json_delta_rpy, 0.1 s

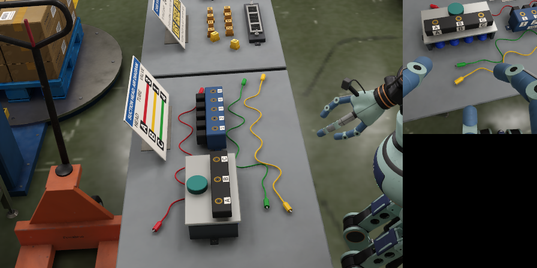R 252 207 314, 73 -9 -67, -42 -84 -35, 70, tips 0 -53 151, 33 19 152, -33 19 152. Base. Camera 398 1317 1266, 13 -74 -66, -99 -12 -7

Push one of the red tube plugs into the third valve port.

{"arm": {"grip": 0.35, "thumb": {"thumb_x": 0.0, "thumb_y": 3.8, "thumb_z": -1.6}, "index": {"index_x": -2.6, "index_y": -1.6, "index_z": -0.6}, "middle": {"middle_x": 2.6, "middle_y": -1.6, "middle_z": -0.6}}}
